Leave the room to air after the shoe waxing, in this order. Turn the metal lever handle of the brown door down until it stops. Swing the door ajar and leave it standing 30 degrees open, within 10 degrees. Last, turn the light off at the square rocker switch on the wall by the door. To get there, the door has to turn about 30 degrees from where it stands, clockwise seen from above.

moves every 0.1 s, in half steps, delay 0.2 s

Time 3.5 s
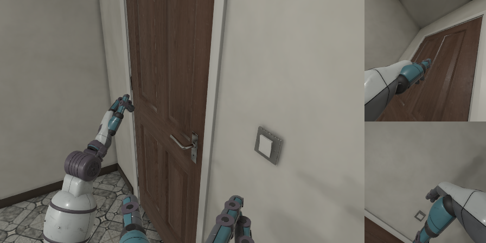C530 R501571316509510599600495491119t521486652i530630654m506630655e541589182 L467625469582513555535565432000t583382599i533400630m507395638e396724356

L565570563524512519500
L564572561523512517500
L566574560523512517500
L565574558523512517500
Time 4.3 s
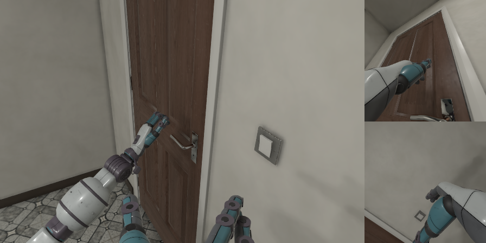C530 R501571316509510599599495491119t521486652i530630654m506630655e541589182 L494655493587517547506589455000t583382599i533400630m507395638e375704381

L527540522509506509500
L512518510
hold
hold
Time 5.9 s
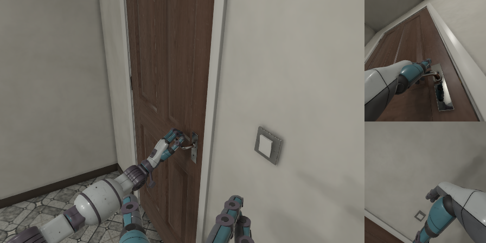C530 R501571316509510599599495491119t521486652i530630654m506630655e541589182 L506680501588520544499592461000t583382599i533400630m507395638e384699384

L510516481467500481500
L510512481467500481500i500500499
L512514480469500480500
L513510482469498480500m500501499
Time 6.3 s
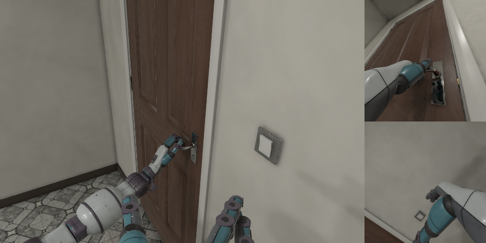C530 R501571316509510599600495491119t521486652i530630654m506630655e541589182 L508684498590518539510581442000t583382599i533399630m507394638e387706378

L512510480467498481500i500501500
L511508478467498481500
L510508481472498481500m500502500
L509506484475498484500i499501500
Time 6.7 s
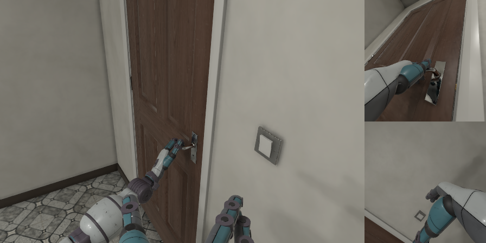C530 R501571316509510599600495491119t521486652i530630654m506630655e541589182 L510686494592514536519563425000t583382599i533399629m507394637e395714369

L509504486481498490500
L508504489486498491500
hold
Lm501502501
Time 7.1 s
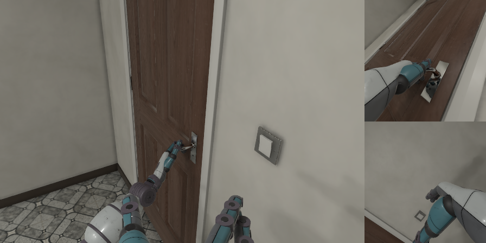C530 R501571316509510599599495491119t521486652i530630654m506630655e541589182 L512686491594511534525548416000t583382599i533399629m507395637e403719361

hold
hold
L504502495496500497500
L507502492490500494500
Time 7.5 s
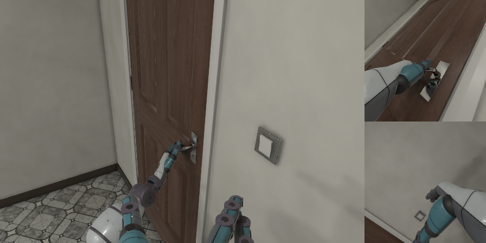C530 R501571316509510599599495491119t521486652i530630654m506630655e541589182 L512686490594510534526546415000t583382599i533399629m507395638e404719360

L509502491486498491500i500501500
L510504488486498491500m499502500
L501506502503500501500
Li500501501m499505500
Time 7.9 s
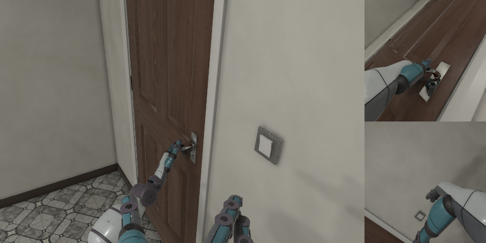C530 R501571316509510599600495491119t521486652i530630654m506630655e541589182 L512685489594508533527538412000t583382599i533399630m508392638e408720357

hold
R502500499 L507504496
Li500501500
L504504498
